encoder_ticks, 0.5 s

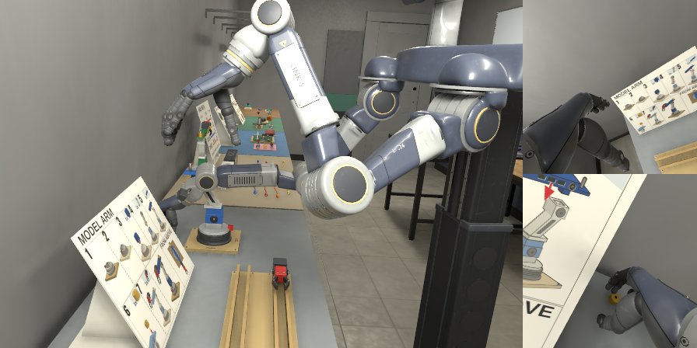R joints 7 40 -8 47 -8 -44 26, 699 -251 863, 13 3 -99, 94 -32 11, 48, tips 15 15 124, 23 78 126, 6 78 125, -10 41 66, -21 39 60. L joints 21 73 -28 91 32 -116 23, 560 194 1244, 0 0 -100, -100 0 0, 96, tips 15 12 123, 21 -106 124, 4 -106 125, -13 -107 122, -28 -104 102. Torso joints 677. Base. Camera 537 949 1378, -11 -96 -25, -99 10 5
2124,2503,1955,2578,1956,1548,2339,48,15,15,124,23,78,126,6,78,125,-10,41,66,-21,39,60,2290,2879,1728,3078,2410,732,2307,96,15,12,123,21,-106,124,4,-106,125,-13,-107,122,-28,-104,102,677,0,0,2048

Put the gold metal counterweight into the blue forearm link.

2109,2479,2017,2603,1876,1553,2571,48,15,15,124,23,77,126,6,78,125,-10,40,65,-21,39,59,2290,2879,1728,3078,2409,732,2307,96,15,12,123,21,-106,124,4,-106,125,-13,-107,122,-28,-104,102,677,0,0,2048
